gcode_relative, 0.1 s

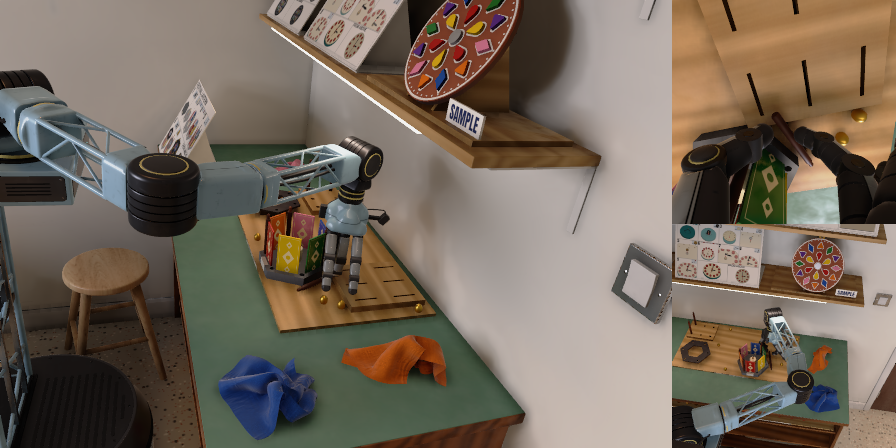R 758 -199 63, -7 2 -100, -24 -97 0, 23, tips 0 -25 176, 30 125 157, 0 22 178, -30 122 159. Base. Camera 356 -1284 748, 30 84 -45, 95 -28 12

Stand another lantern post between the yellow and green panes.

G91 G1 X0.1 Y0.0 Z-3.0 A0.0 B0.0 C0.0 S24.1
